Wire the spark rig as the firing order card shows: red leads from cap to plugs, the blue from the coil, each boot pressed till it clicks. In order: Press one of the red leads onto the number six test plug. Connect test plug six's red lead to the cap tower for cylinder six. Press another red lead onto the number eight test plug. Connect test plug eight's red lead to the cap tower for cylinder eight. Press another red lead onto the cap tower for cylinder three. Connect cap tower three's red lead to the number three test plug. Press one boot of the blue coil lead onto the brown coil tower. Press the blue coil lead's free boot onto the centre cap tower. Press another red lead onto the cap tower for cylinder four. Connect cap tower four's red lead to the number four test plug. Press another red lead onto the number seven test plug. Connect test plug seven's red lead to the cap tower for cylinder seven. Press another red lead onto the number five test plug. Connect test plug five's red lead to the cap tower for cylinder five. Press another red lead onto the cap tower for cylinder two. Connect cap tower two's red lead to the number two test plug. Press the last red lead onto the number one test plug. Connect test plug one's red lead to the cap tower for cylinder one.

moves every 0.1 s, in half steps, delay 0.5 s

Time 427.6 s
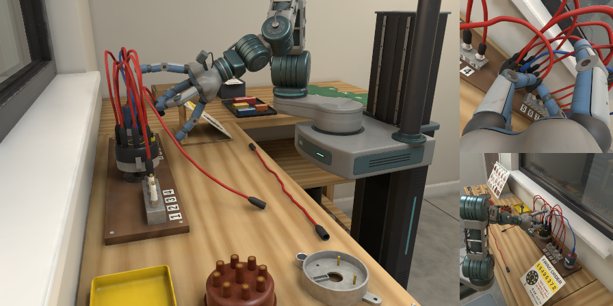C521 R454558485413542475472499596009t500487656i597500656m500515656r403500656e540486543

hold
hold
hold
hold
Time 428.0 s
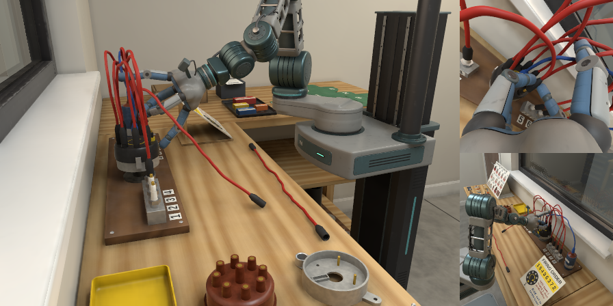C521 R445561483413542475472499596009t500487656i597500656m500515656r403500656e535488538

hold
R500506500496500497500
R500512500495500498500
R501514502
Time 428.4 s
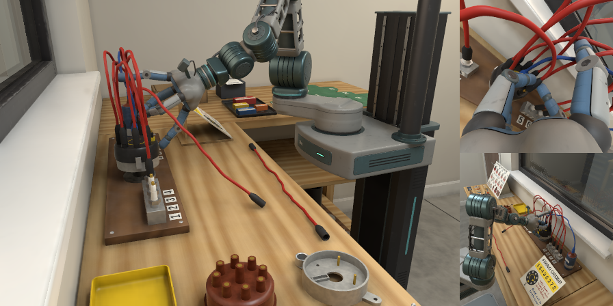C521 R445561483413542475472499596009t500487656i597500656m500515656r403500656e535488538

R503516501
R503514501
R500512500
R500512500
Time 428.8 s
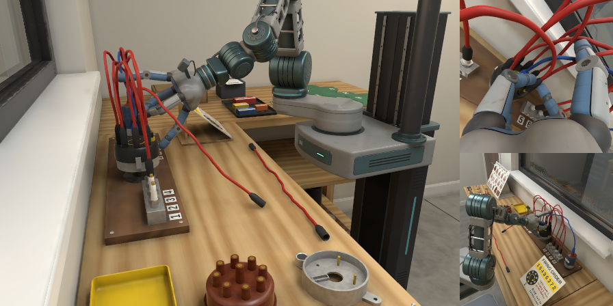C521 R446561483413543474472500596009t500487656i597500656m500515656r403500656e535488539

R500510500500500496500
R498506501506502480500
R497500499511502462500
R496500497515500448500
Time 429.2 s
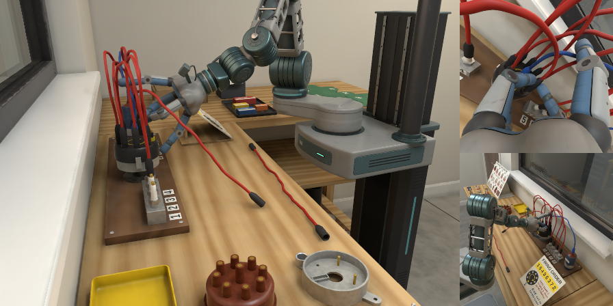C521 R446564483413542474472502596009t500487656i599500655m500515656r403500656e534489537

R496498497518498445500
R496498497515496453500
R496500497509498467500
R500502500502500495500
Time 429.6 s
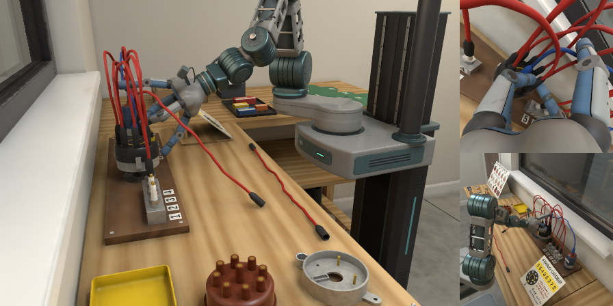C521 R446566484414544474472502596009t500487656i600500655m500514656r403500656e534488538

R505504502494500520500
R511506504489500538500
R512508506487500546500
R511508504488498539500
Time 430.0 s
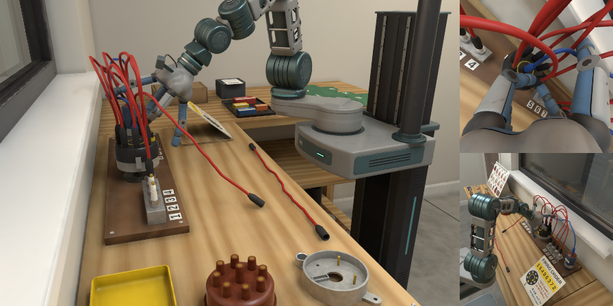C521 R446566483437575481473501596008t500487656i600500655m500514656r403500656e531486542

R507508501493498528500
R503512501496500515500
R500514500
R500512500
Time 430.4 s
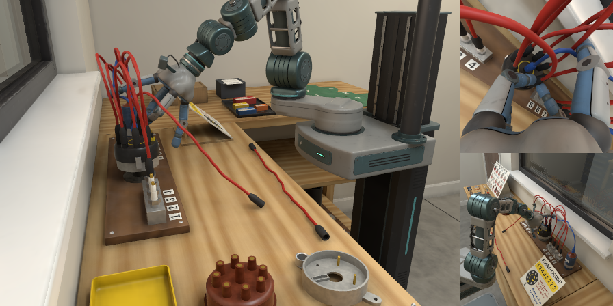C521 R446566484430568479473502596007t500487656i600500655m500512655r403500656e533486542

hold
R500510500
hold
hold
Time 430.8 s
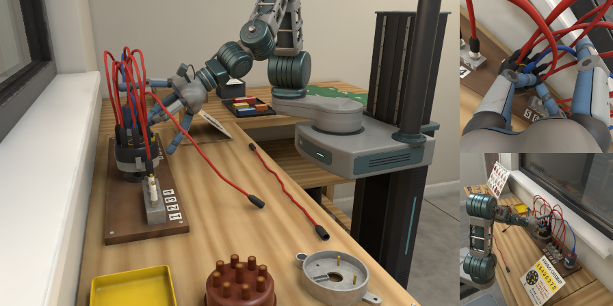C521 R448567484417550475472502596006t500487656i600500655m500512655r403500656e534487539

hold
R496506500503498492500
R496504500503498488500t500507496i504500498m500490494r493500496
R494504501504496485500t500499499i515500491m500500499r482500490
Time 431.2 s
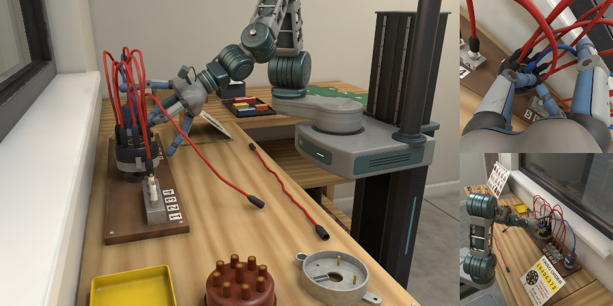C521 R448567484417549475472502596006t500487656i600500655m500512655r403500656e534488538

R494502501506496484500t500494501i518500488m500507502r482500489
R493496499505496482500t500493502i515500489m500508503r483500488
R493488499503496483500t500494502i514500488m500508503r488500491
R496484500502496486500t500498501i512500489m500504502r492500493
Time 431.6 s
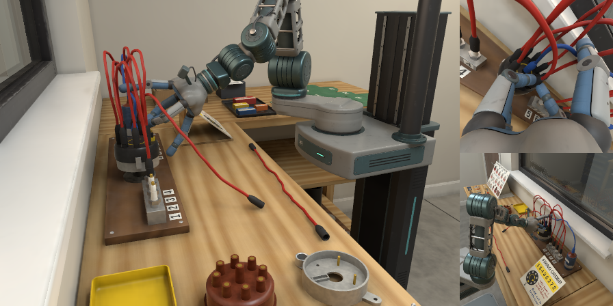C521 R448567484418551475472503596006t500487656i600500655m500512655r403500656e534487539

R498486501501496488500i507500494m500501500
R498492501501498493500t500501500
Ri501500499
hold
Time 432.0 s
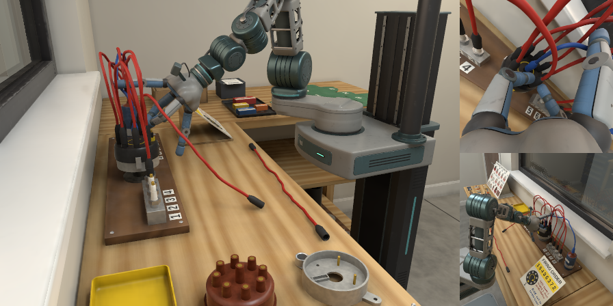C521 R447568484424560475470503595016t500482657i617500644m500517656r384500645e534486542

Ri499500500
hold
R499500498i500500501
R497500499t500505500i500500501m500496500
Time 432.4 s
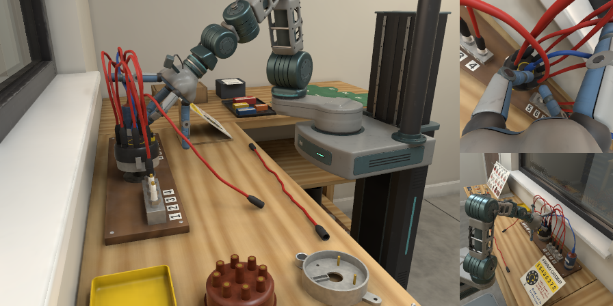C521 R446565484430567474468504595022t500480658i627500636m500520657r376500638e534486545

R497500499i499500501
Rt500506500m500496500
Rt500500499m500496500
Rt500499499m500496500
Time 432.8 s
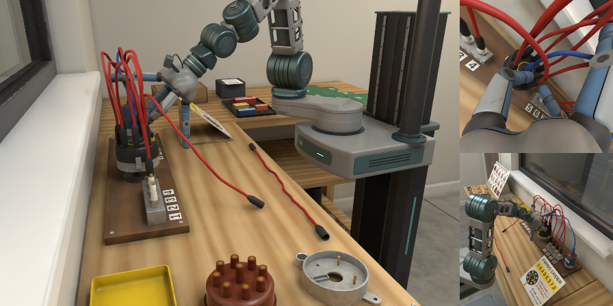C521 R446565484430567474468504595021t500480658i625500637m500520657r376500638e534486545

Rt500508497i499500501m500492496
Rt500520490i497500503m500476484r503500503
Rt500530481i495500505m500463470r506500505
Rt500531478i493500506m500459465r507500506
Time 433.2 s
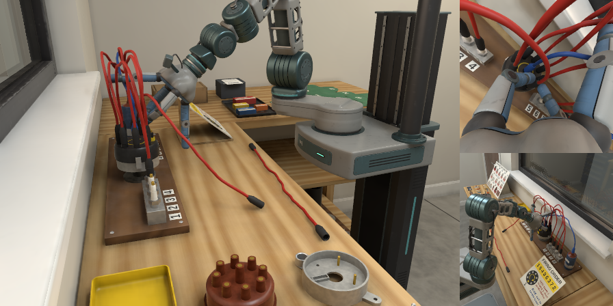C521 R446565484430567474468504595013t500484658i624500638m500516657r376500638e534486545

R501500502i493500505r507500505
R503502501i493500505r507500505
R503506501i493500505r507500505
R503512501i493500505r507500505
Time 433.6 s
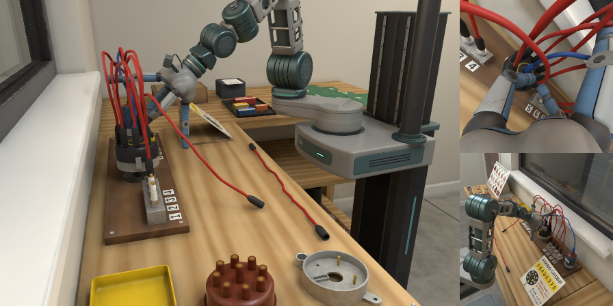C521 R446565484430567474468504595008t500486657i622500639m500514657r378500640e534486545

R503518501i493500505r507500505
R503524501i493500505r507500504
R503526501i493500504r506500504
R503530501503498496500i493500504r505500503
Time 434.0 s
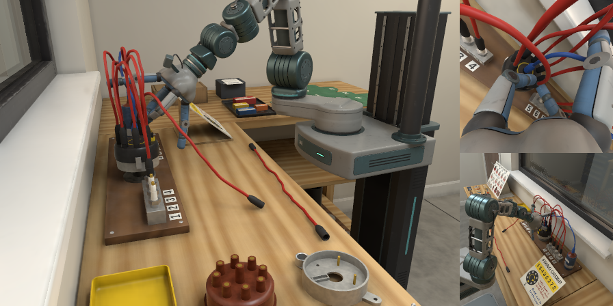C521 R446565484430567474468504595007t500487656i616500645m500513656r385500646e534486545

R503532501i493500504r504500502
R500526500i492500504r501500500
R503526501r501500500
Ri493500503r502500501
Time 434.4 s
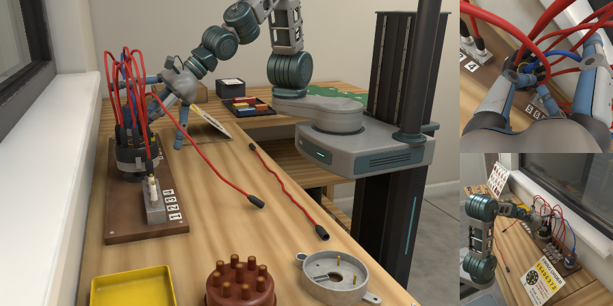C521 R446566484429565473468505595007t500487656i609500650m500513656r395500652e534486545

Rr504500502
hold
R503524501
R503514501501500497500
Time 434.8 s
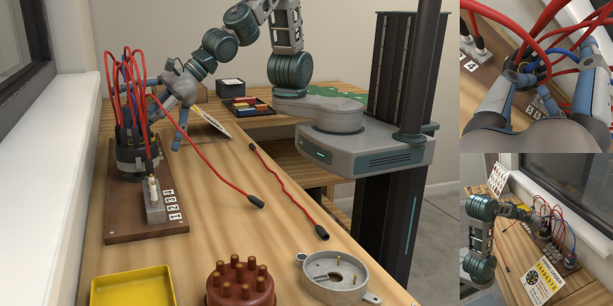C521 R446567484429565473468505595007t500487656i603500653m500513656r399500654e533486544

R500502500499500498500t500529480i497500502m500461467
R500500500t500521486i504500498m500469477r493500496
R500502500500498500500t500506496i512500493m500489493r485500491
Rt500494501i519500488m500505501r476500484
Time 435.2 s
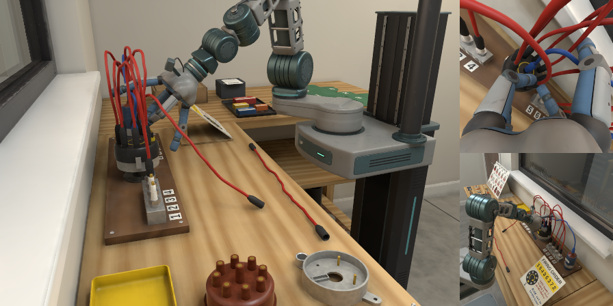C521 R446567484429565473468505595007t500487656i601500654m500513656r402500656e533486544

Rt500493501i517500488m500507501r481500486
Rt500493501i515500488m500507502r488500490
R500500500t500497501i511500490
Rm500501500
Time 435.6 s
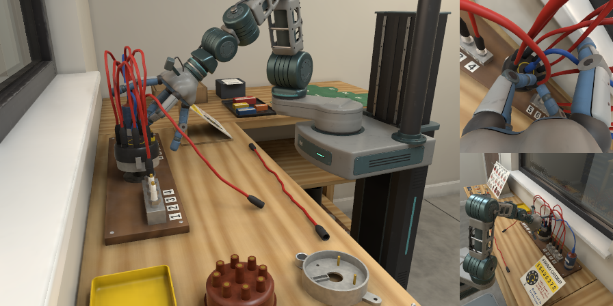C521 R446567484429565472468506595007t500487656i603500653m500513656r399500654e534486545

Rt500501500i500500499
Ri497500503
hold
Ri498500502
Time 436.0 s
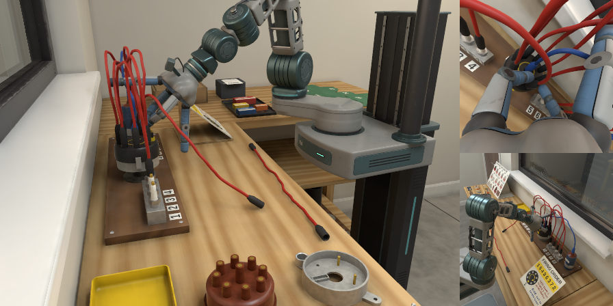C521 R446567484430565472467506594022t500479657i624500638m500520657r377500639e534486545

Ri498500502
R503498501
R516490506
R535484512
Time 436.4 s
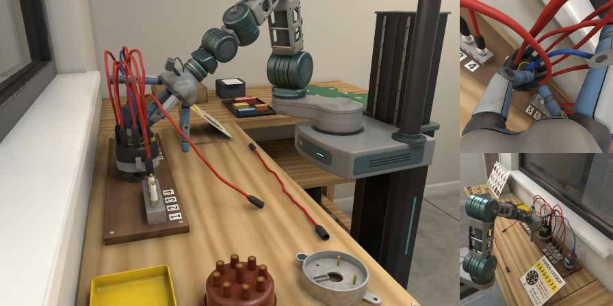C521 R446567484430565472467506594021t500480658i626500636m500520657r376500638e534486545

R561484522
R583488529i501500499
R596492534
R602496533e543496562
R600500532501498497500e539500563
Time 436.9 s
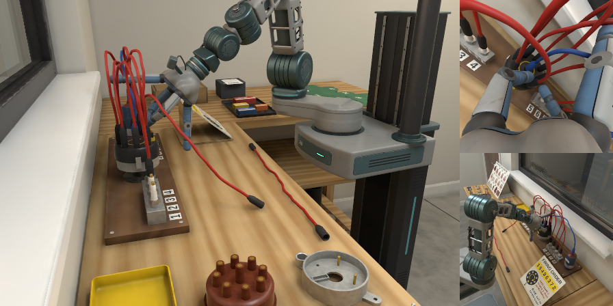C521 R448565485429565472467506594021t500480658i624500638m500520657r376500638e535485546

R599502530501494493500t500499500m500502501e539500563
R593506527504492485500e532502562
R591508523508494476500
R588508522514496469500m500501500
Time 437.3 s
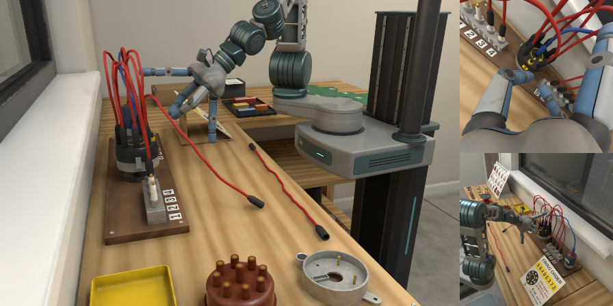C521 R466563491429565471467506594021t500480658i624500638m500520657r376500638e544483557

R588506522519498465500
R587506520522496463500
R586508512524494466500
R574512478522490472500
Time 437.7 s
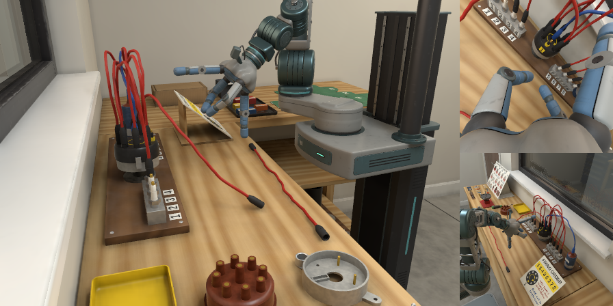C521 R487564497435570469464507593023t500479658i624500638m500521658r376500638e552483571

R562516439519490475500e450496428
R543520404514500473500e446494391
R527522385510514469500
R523520381508524465500
